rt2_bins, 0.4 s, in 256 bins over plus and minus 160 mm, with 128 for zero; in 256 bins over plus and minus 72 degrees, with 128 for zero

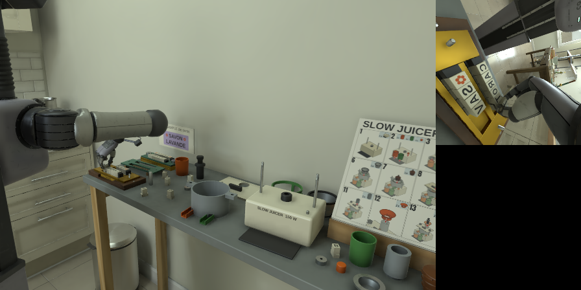R 440 10 893, 22 30 -93, -94 32 -12, 6, tips 13 26 104, 13 51 105, 6 37 53, -8 36 47. Base. Camera -530 -792 1331, 91 30 -28, 32 -95 2

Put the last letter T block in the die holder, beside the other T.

0 131 127 124 131 135 128 255 128 128 128 128 128 128 128 128 128 128 128 128 128 128 128
